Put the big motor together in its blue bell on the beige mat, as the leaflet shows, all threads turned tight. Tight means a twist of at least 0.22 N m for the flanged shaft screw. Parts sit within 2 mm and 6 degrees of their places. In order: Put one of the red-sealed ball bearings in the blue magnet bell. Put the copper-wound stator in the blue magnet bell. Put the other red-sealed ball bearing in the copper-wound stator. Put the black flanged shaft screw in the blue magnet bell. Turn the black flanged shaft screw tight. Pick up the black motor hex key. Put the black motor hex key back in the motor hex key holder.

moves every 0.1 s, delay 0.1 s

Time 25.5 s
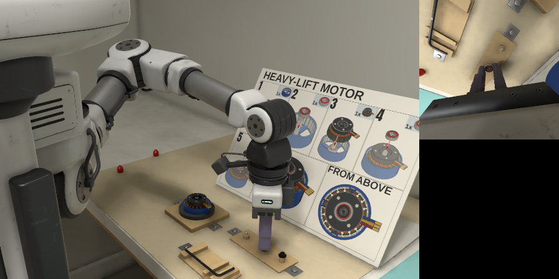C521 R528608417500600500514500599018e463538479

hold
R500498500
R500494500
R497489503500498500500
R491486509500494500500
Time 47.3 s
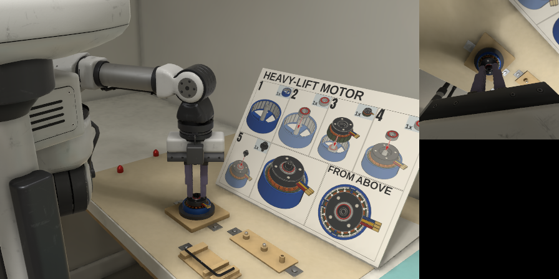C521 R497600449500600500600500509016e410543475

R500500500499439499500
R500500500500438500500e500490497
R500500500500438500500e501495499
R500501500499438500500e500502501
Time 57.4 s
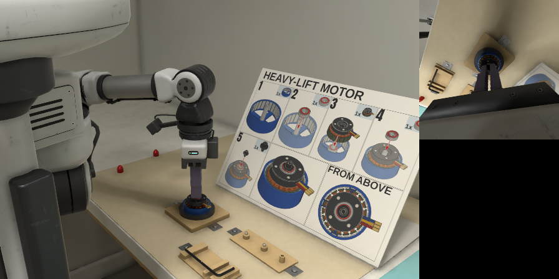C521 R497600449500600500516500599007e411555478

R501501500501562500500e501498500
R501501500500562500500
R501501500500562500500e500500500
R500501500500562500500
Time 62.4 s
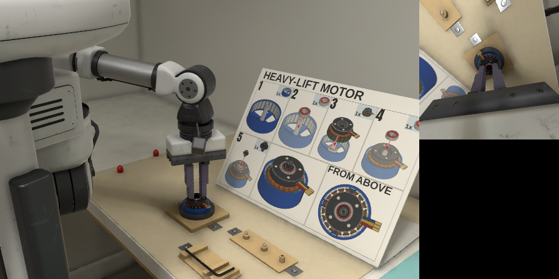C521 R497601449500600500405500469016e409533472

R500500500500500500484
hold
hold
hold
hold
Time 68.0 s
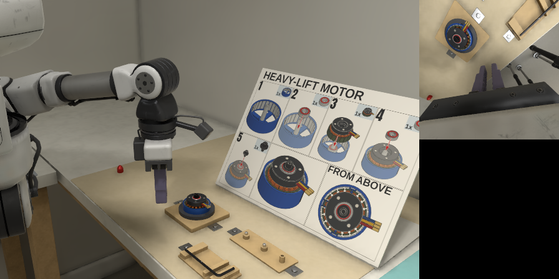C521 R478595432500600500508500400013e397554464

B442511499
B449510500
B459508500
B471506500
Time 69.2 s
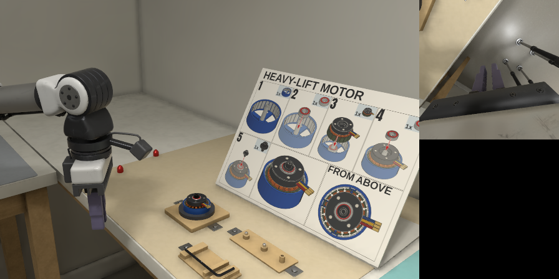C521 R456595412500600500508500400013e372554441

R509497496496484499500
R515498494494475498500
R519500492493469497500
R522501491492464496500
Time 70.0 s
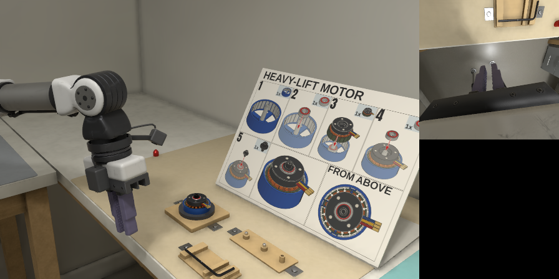C521 R471595406515598488576481438013e377552442

R525504494495461491500
R525504495497461490500
R524504496499461490500
R524505497500461490500
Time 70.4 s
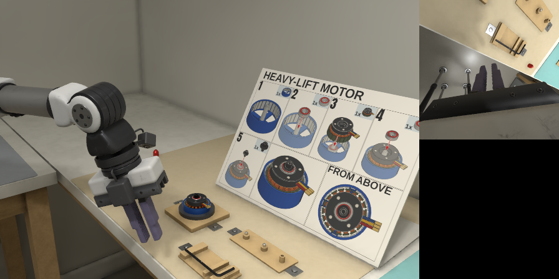C521 R481597404532595497594467489013e378548442

R524506497501462491500
R523507498502463491500
R522508499502465492500
R518509500502472493500
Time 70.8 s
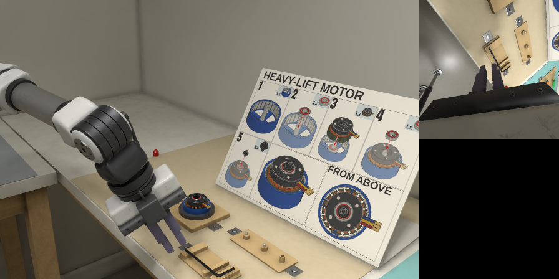C521 R491600403540589519581455537013e390538442

R514509502502480495500
R507505502502489497500
R502501501501496499500
R500500500
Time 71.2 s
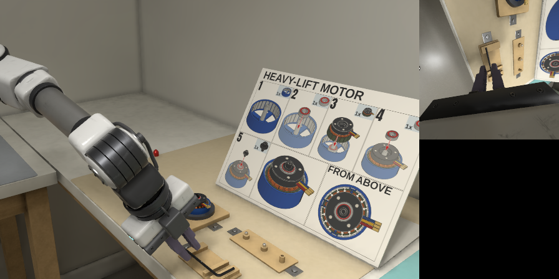C521 R496603403539586532567449554013e404534442

hold
hold
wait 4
R505508501500502500496
R509516503500503500500
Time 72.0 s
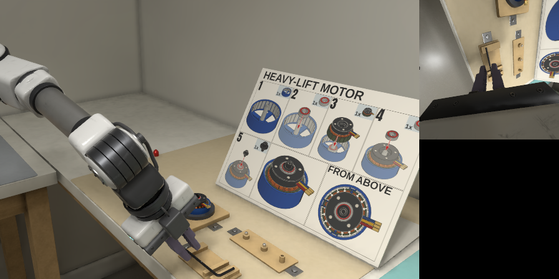C521 R496603403539586532567450554013e405534442

R509516503
R506511503
R503507502
R502505502
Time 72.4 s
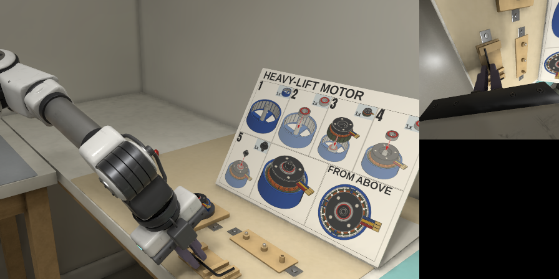C521 R499608405540586531569450553007e407538443

hold
hold
R501501501500500500493
hold
hold
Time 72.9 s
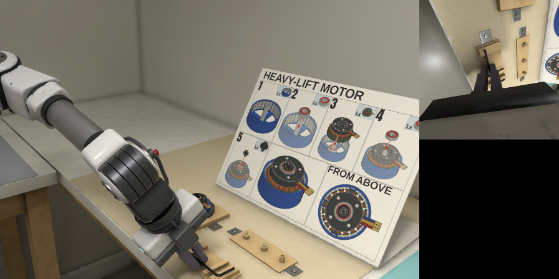C521 R499609405540586531569450553008e408538444

hold
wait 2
R500499500
R500494500
R500487502499501501500
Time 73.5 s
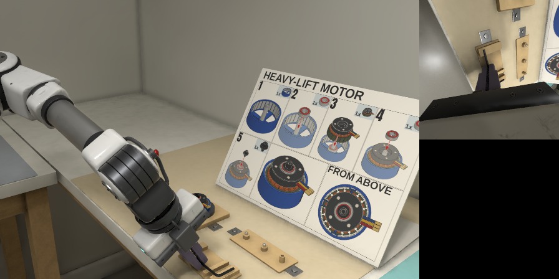C521 R499609405540586531569450553003e408538444

R499481505498503503500
R498478514495508508500
R497476526491514515500e479500500
R497476535489519521500e490504501
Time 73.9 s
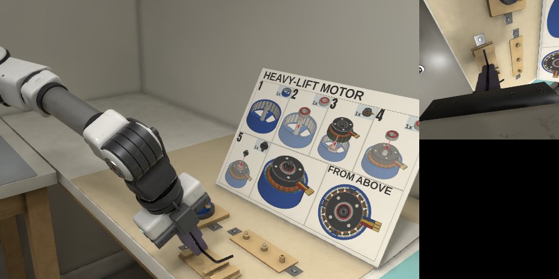C521 R499602408537589526574455550003e403535443

R497479539488522525500e508504502
R499482540489524527500e527502501
R501485540492525528500
R502488539495525529500
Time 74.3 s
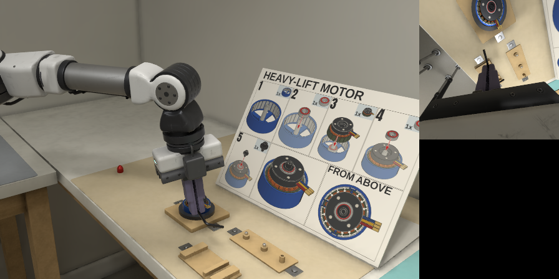C521 R498593424508600503595492529003e405537443

R504490538498525529500
R505493536500524530500
R506495534503524530500e562488476
R507497532506525530500e560479467
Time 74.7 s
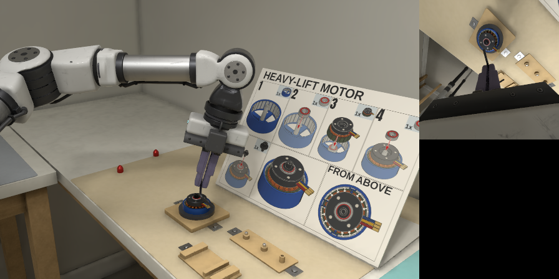C521 R500588440467594501594533494003e428536439

R507497530509526529500e556477462
R507499528511525527500e549484463
R507501525513523524500e539493469
R506504521513520520500e528502479
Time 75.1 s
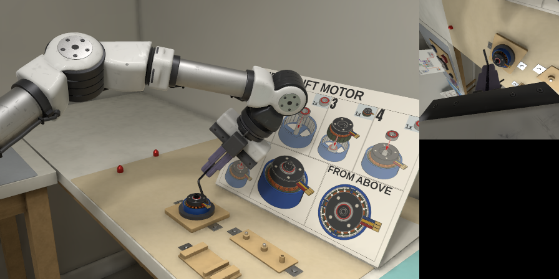C521 R503587452436573526566569471003e451528425

R504507515511516516500
R502508509507510510500
R501504504504505504500
hold
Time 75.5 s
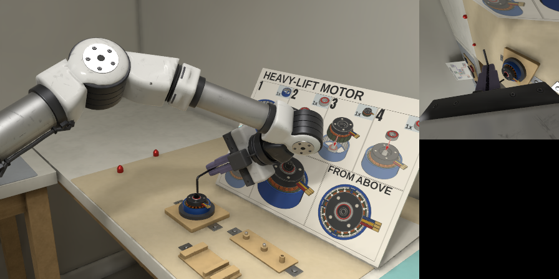C521 R504589459430551550541586469003e460530419

hold
hold
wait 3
R496501504500491501500e509503493
R492502507500483502500e518507487
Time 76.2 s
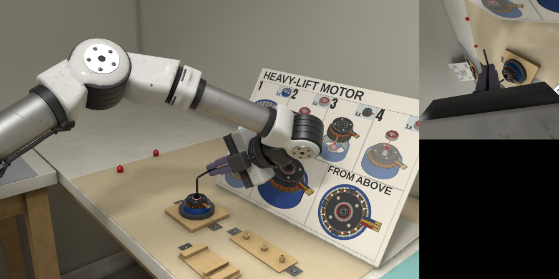C521 R504590459431550552540586470003e460530419

R495501506500487501500e514505489
R499501502
R500501500
R500503500
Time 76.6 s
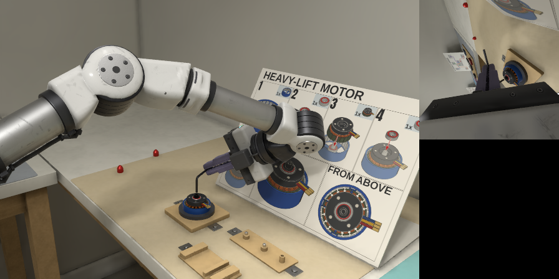C521 R502590461423549540543587477003e465532416

R500504500
R500503500
R500502500500502500500
R501502499500505500500
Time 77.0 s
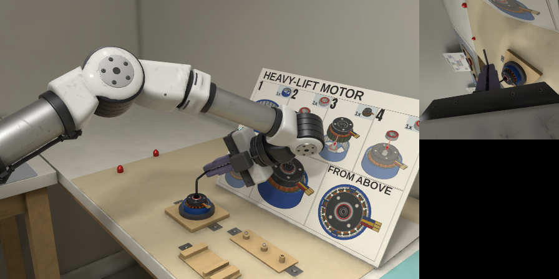C521 R502591461423549540543587477003e465533416

R502502499501506500500e495498504
R502501499500505500500
R501501499500503500500
hold
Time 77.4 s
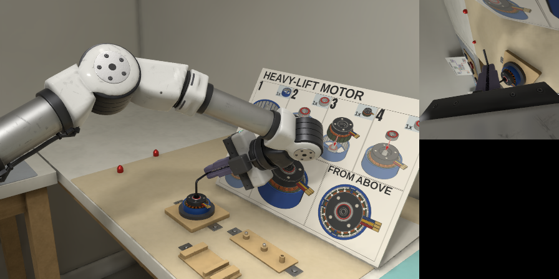C521 R503592461426549546542587474003e464532417

hold
hold
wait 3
R503500497500511500500e490493506
R507500495500523500500e480488512
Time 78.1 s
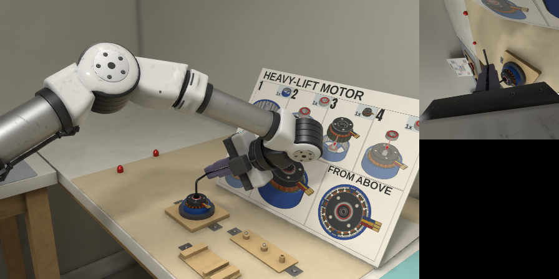C521 R503592461426549547541587474003e464531417

R507500493500527499500e476485513
R506500493499525499500e476487512
R504500493499523500500e477489511
R503500493499521501500e478493512
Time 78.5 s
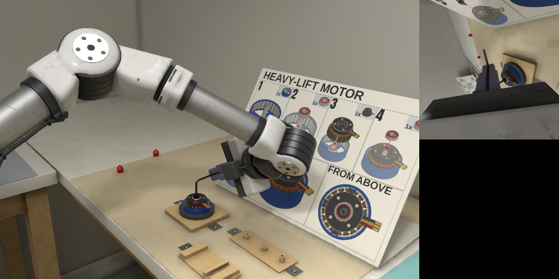C521 R506592458446549569531587462003e455526421

R502500494499518501500e481498512
R500499495499514501500e484496508
R499500497499508502500e491497504
hold
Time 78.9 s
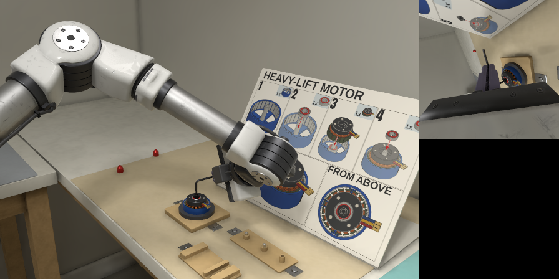C521 R508592456466549580521587456003e447524425

R498500498499501502500
hold
hold
R498500499
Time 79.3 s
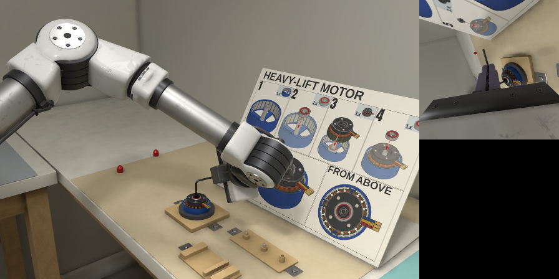C521 R508592456468549581520587455003e447524426

hold
hold
R498499500499496501500
R497499501499492501500
R498499502499490500500
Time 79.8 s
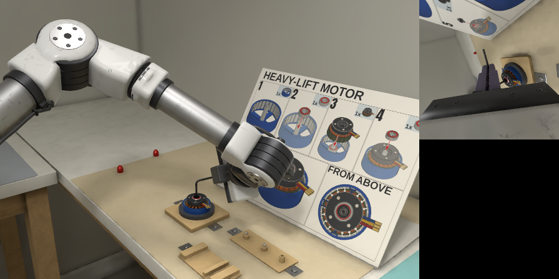C521 R508592456467549581521587456003e447524426

R498499502499490500500
R499497501
R500496501500498500500
R500493500
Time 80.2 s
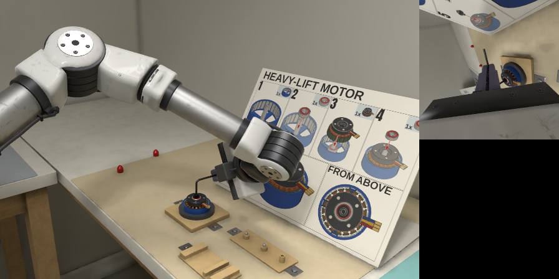C521 R507592457458550575527587458003e450526425

R500491500
R500494500
R500498500
hold
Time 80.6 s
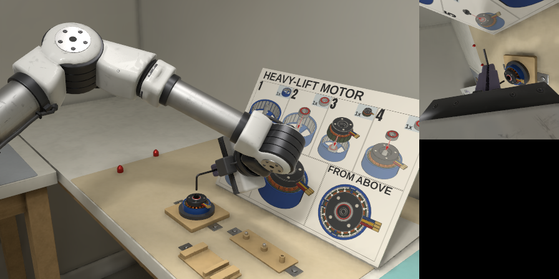C521 R507589457458550575527587458003e449525425

hold
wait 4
R499493495497495498500
R498487489492490495500
R497488482487483489500
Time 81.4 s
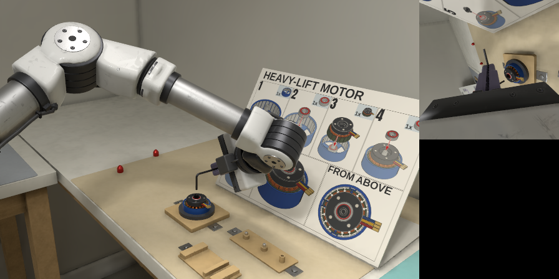C521 R507587455455553572531585456003e449525425

R496494475484477485500
R495500471482473481500
R495503469483471479500
R495506468485471476500
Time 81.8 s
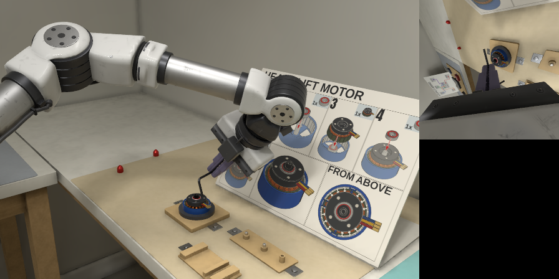C521 R505585445452578541564563455003e445525427

R495508467488471474500
R495510468491470473500e454509522
R495510468494470472500e451516523
R496512468497470472500e449524523
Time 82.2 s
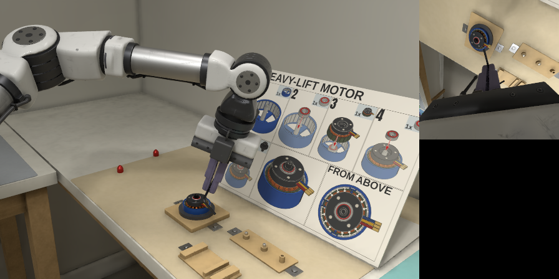C521 R503589431475596511595527482003e430526435

R496513468500470471500e451522518
R496516469504471472500e456523514
R495517469507471472500e465516508
R496520469510471474500e480503502
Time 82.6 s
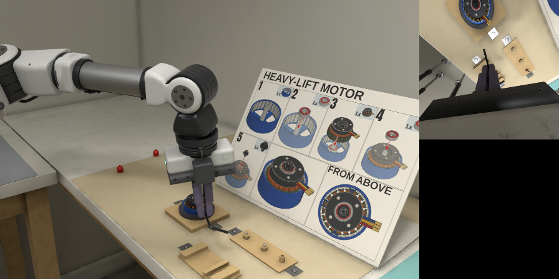C521 R501595418512599511596486524003e411535442

R496521470511472476500e498493498
R497524475510478481500
R498524482508484486500
R499520490505490493500
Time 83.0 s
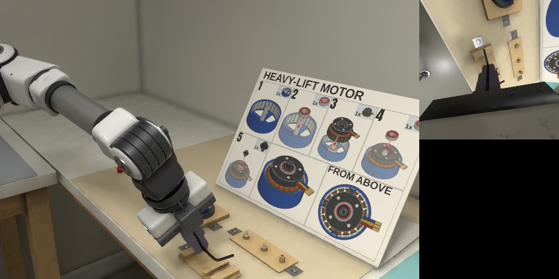C521 R500604406534588533573453549003e409535442

R500514497
R500507500
hold
hold
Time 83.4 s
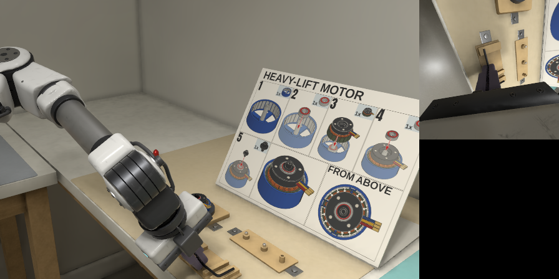C521 R500609405535585538568448552003e414536442

hold
hold
R500500501
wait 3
R500500500500500500510
R500500500500500500506
hold
hold
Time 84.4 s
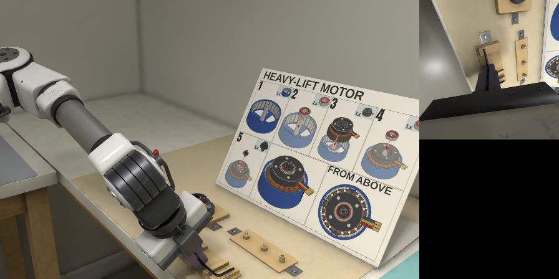C521 R500609405536585538568448552009e414536442

R497497497
R495488494e496498500
R492476491e495505502
R490465490e492501501
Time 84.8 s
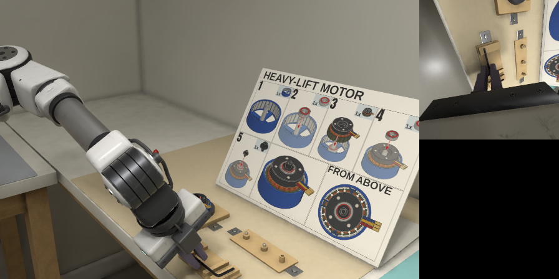C521 R499607404536585538568448552008e413536442

R490463490
R492468492
R495478495
R498490498
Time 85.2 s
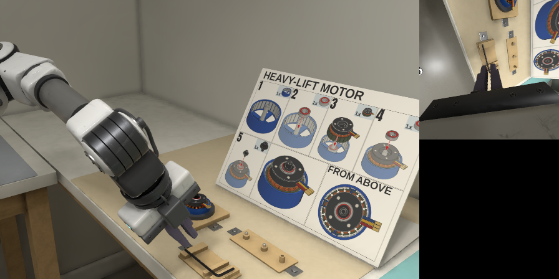C521 R495593400536585538568448552008e410533442

hold
hold
R499493499500500500540
R499484498500500500540
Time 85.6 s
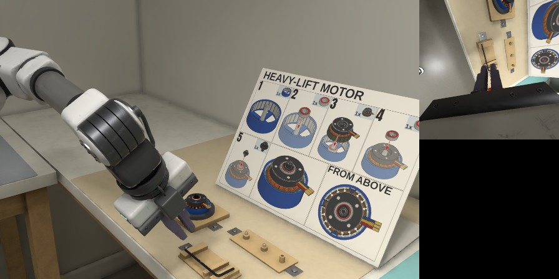C521 R494590400535585538568448552008e409532441

R498476498500500500540e501506503
R497472497500500500540e503510504
R497475498500500500540
R498480498500500500536
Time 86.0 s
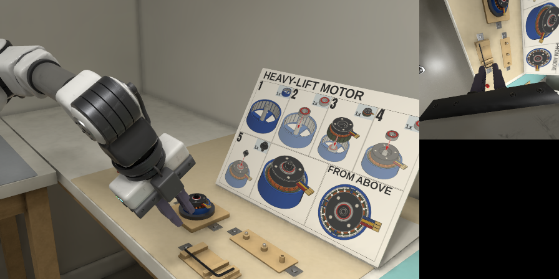C521 R493581398536585538568449552024e410533442

R499489499
hold
hold
hold
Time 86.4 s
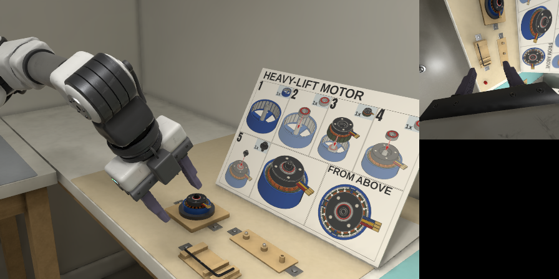C521 R493576398536585538568449552060e409532441

hold
hold
hold
hold
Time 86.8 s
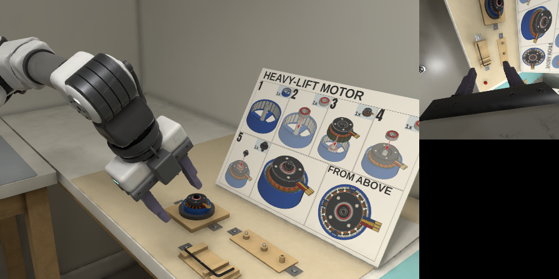C521 R493576398536585538568449552060e409532441

hold
hold
hold
hold
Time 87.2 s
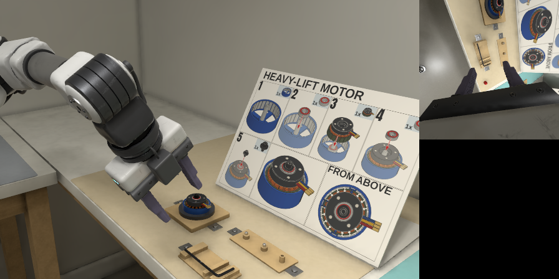C521 R493576398536585538568448552060e409532441

done
